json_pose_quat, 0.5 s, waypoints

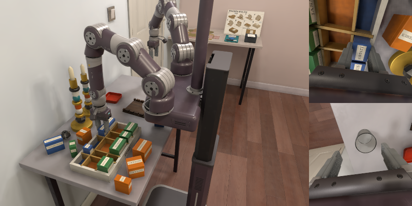R 353 -546 239, 0 0 -100, 0 100 0, 94. L 383 142 76, 0 0 -100, 100 1 0, 37. Base. Camera -190 919 813, 29 -80 -53, -94 -35 1
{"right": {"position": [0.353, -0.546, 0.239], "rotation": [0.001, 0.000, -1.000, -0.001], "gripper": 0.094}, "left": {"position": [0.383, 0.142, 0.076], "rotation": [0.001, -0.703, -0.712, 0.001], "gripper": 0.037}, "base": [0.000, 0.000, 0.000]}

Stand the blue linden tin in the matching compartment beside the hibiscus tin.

{"left": {"position": [0.382, 0.142, 0.070], "rotation": [0.000, -0.703, -0.711, 0.000], "gripper": 0.000}}
